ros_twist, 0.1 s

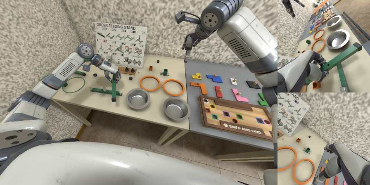R 614 -118 1117, 0 0 -100, 100 0 0, 96, tips 15 -12 123, 21 106 124, 4 106 125, -13 107 122, -28 104 102. L 506 262 940, -4 0 -100, -31 95 1, 14, tips 15 -32 124, 23 -62 125, 6 -61 125, -10 -43 56, -22 -41 51. Base. Head 12 53. Camera 122 16 1393, 58 13 -80, 22 -98 0

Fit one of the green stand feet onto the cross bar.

right_twist: {linear: {x: 0.000, y: 0.000, z: 0.000}, angular: {x: 0.00, y: 0.00, z: 0.00}}
right_gripper: {position: 0.096}
right_thumb: {thumb_x: 0.000, thumb_y: 0.000, thumb_z: 0.000}
right_index: {index_x: 0.000, index_y: 0.000, index_z: 0.000}
right_middle: {middle_x: 0.000, middle_y: 0.000, middle_z: 0.000}
right_ring: {ring_x: 0.000, ring_y: 0.000, ring_z: 0.000}
right_little: {little_x: 0.000, little_y: 0.000, little_z: 0.000}
left_twist: {linear: {x: -0.048, y: -0.105, z: -0.065}, angular: {x: 0.01, y: 0.03, z: -0.69}}
left_gripper: {position: 0.000}
left_thumb: {thumb_x: 0.000, thumb_y: 0.000, thumb_z: 0.000}
left_index: {index_x: 0.000, index_y: 0.000, index_z: 0.000}
left_middle: {middle_x: 0.000, middle_y: 0.000, middle_z: 0.000}
left_ring: {ring_x: 0.000, ring_y: 0.000, ring_z: 0.000}
left_little: {little_x: 0.000, little_y: 0.000, little_z: 0.000}
cmd_vel: {linear: {x: 0.000, y: 0.000}, angular: {z: 0.00}}
head: {pan: 0.00, tilt: 0.00}
